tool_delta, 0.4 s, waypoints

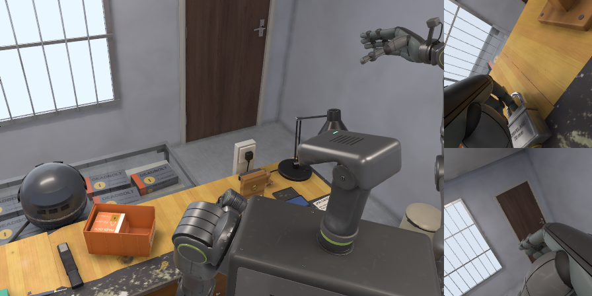R 438 398 1122, -86 42 30, 25 -16 95, 114, tips 18 -13 147, 25 124 148, 5 125 149, -15 125 145, -33 123 122. L -9 1163 1108, -32 92 -22, 37 -9 -92, 52, tips 19 -8 148, 18 -103 149, 7 -52 89, -12 -48 79, -25 -46 71. Camera 1195, 3 57 82, 100 -5 0

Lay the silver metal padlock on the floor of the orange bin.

R500500500500500500500 L502500504500500500501t500500500i500500500m500500500r500500500l501500500
